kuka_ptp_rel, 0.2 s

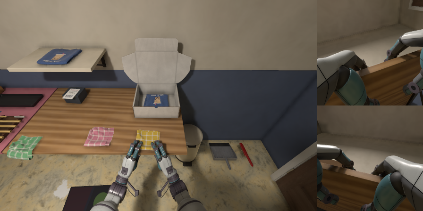R joints 13 4 -20 72 -7 58 11, 600 22 753, 87 49 -6, 5 2 100, 60, tips 21 18 153, 30 98 155, 6 99 155. L joints 10 11 -15 75 0 58 10, 605 111 753, 92 -38 -6, -5 4 -100, 60, tips 21 -18 153, 30 -98 155, 5 -98 154. Torso joints 524. Base. Head 0 43. Camera 165 0 1504, 73 0 -68, 0 -100 0

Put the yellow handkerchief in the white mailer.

R: PTP_REL {A1 0.18, A2 -0.08, A3 0.01, A4 -0.55, A5 -0.06, A6 0.79, A7 -0.19}
R: GRIP(60.2)
L: PTP_REL {A1 -0.04, A2 -0.27, A3 0.12, A4 -0.38, A5 0.08, A6 0.61, A7 -0.19}
L: GRIP(60.1)
